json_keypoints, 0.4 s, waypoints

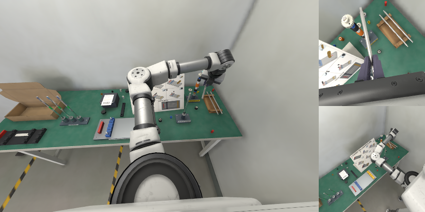R 765 -325 278, 42 -12 -90, -45 -89 -9, 8. Base. Head -3 50. Camera 247 -4 700, 64 -3 -77, -5 -100 0
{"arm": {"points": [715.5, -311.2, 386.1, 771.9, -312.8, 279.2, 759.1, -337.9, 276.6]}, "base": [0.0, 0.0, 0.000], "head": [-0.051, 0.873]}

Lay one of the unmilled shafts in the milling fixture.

{"arm": {"points": [688.0, -218.2, 421.3, 743.3, -230.9, 315.1, 731.2, -246.7, 312.6]}}
